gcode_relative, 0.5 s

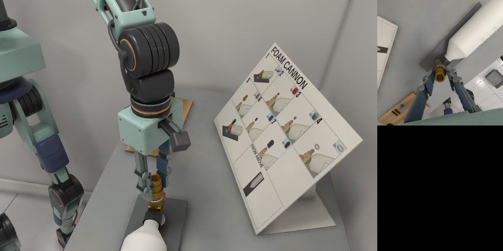R 628 103 144, 0 1 -100, 8 -100 0, 34. Camera 951 -175 620, -52 59 -61, 73 68 4

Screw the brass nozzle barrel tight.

G91 G1 X-0.2 Y0.4 Z0.0 A0.0 B0.0 C3.0 S48.3
